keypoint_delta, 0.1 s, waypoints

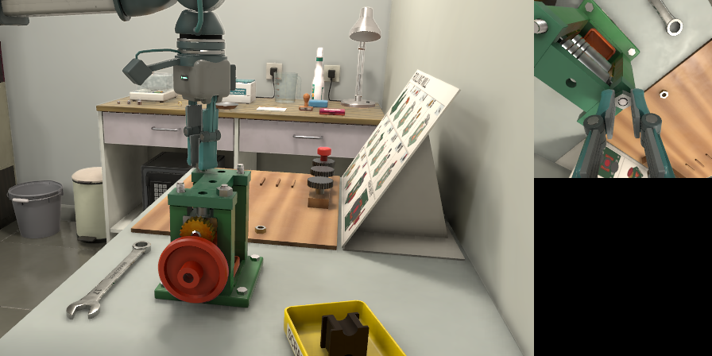R -87 170 685, 0 100 0, -64 0 77, 16. Base. Camera 336, 1 28 96, 100 -3 0

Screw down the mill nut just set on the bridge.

R500499500487501484514501516 B500500500
